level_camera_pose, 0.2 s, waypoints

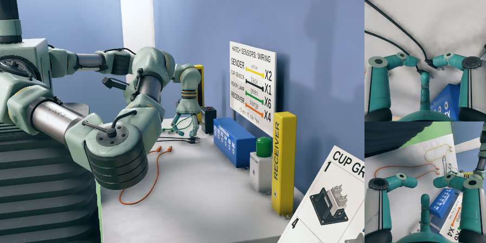R -135 282 1089, -29 63 72, 65 -43 63, 34, tips 0 -25 133, 22 12 133, -22 12 133. L 7 510 1590, -5 99 -13, 54 14 83, 33, tips 0 24 132, 21 -12 133, -21 -12 133. Base. Camera 530, -1 27 96, 100 3 0
R466570522471563572565457563034t500500500i500500500m500500500 L502628648495599487554514583033t500500500i500500500m500500500 B500500500

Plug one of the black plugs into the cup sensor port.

Rt500499500i499500500m501500500 L502632648496599487554514583033
